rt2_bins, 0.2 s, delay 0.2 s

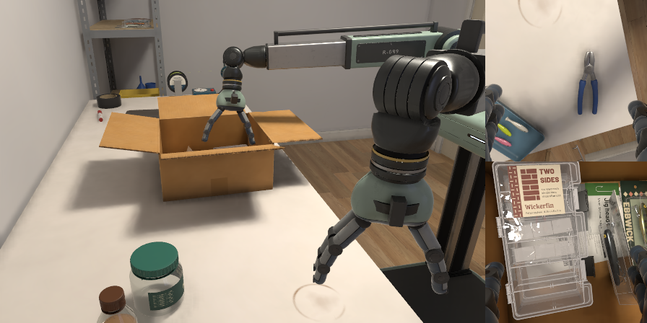R 693 -241 113, 14 33 -93, 99 -3 14, 126, tips 0 -76 146, 12 74 147, -12 74 147. L 628 503 192, 0 0 -100, -92 39 0, 126, tips 0 75 145, 12 -74 147, -12 -74 147. Camera 880 847 528, -19 -89 -41, -98 21 0

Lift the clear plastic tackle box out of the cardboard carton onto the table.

0 127 129 128 128 128 128 0 128 128 128 128 128 128 128 128 128 128 128 128 128 128 128 0 128 128 128 128 128 128 128 128 128
